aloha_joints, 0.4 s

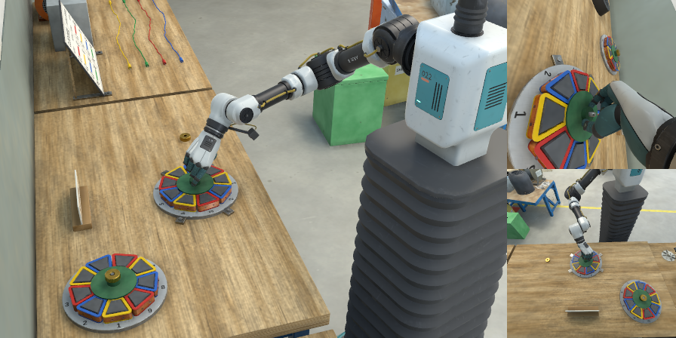R joints -10 55 98 64 -42 -51, 434 -481 53, 29 -29 -91, 71 70 0, 15, tips 15 26 124, 16 66 125, 7 45 63, -10 43 56, -22 42 51. Torso joints 444. Base. Camera 1057 851 1093, -43 -70 -57, -85 52 0
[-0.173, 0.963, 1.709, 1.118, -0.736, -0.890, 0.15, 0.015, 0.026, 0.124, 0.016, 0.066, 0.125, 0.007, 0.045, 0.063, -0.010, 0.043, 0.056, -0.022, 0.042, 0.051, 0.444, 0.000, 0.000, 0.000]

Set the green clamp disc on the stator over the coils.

[-0.180, 0.973, 1.717, 1.119, -0.731, -0.880, 0.01, 0.015, 0.025, 0.124, 0.016, 0.067, 0.125, 0.007, 0.045, 0.063, -0.010, 0.043, 0.056, -0.022, 0.042, 0.051, 0.444, 0.000, 0.000, 0.000]
